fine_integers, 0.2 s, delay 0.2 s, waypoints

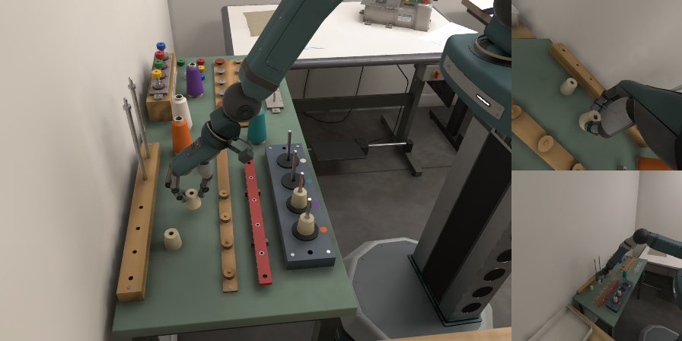R 713 55 892, 0 0 -100, 100 6 0, 22, tips 15 32 125, 22 69 125, 4 68 124. Base. Camera 669 683 1513, -11 -74 -67, -99 14 0
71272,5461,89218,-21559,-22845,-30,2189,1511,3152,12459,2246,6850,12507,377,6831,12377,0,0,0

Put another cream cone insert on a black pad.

63995,4374,94048,-21535,-22864,-66,785,1498,4221,12171,2236,6435,12346,366,6435,12210,21,0,0
